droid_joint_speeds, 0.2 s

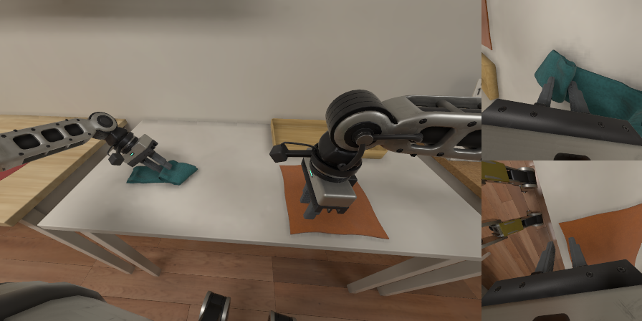R joints 98 33 -94 123 -85 86 -10, 333 -80 137, 0 0 -100, 99 16 0, 28. L joints 55 76 -68 85 118 -66 11, 436 370 42, 14 -56 -82, -20 79 -58, 28. Torso joints 373. Base. Camera 120 19 450, 70 17 -69, 23 -97 0

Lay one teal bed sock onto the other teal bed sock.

[0.00, 0.00, 0.00, 0.00, 0.00, 0.00, 0.00, 0.75, 0.00, 0.00, 0.00, 0.00, 0.00, 0.00, 0.00, 0.74, 0.000, 0.000, 0.000, 0.00]
